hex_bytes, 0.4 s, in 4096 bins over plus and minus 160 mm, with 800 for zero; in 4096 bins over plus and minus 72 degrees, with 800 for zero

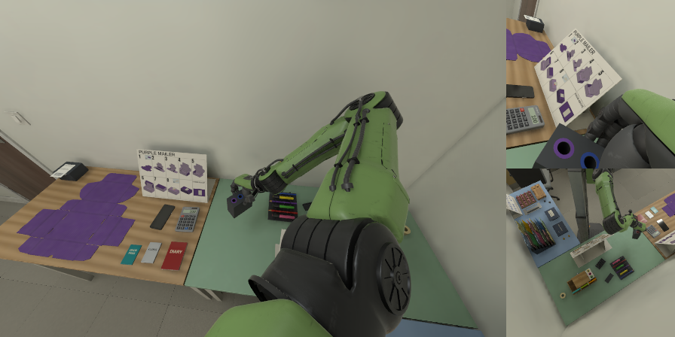R -52 567 391, -18 98 -4, -63 -9 77, 44, tips 15 16 124, 23 75 126, 6 75 125, -10 43 56. Base. Head -49 46. Camera 890, 0 72 70, 100 0 0

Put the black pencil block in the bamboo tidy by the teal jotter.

6416B284874D7C2A37B18800800800800800800800800800800800800800800800800800
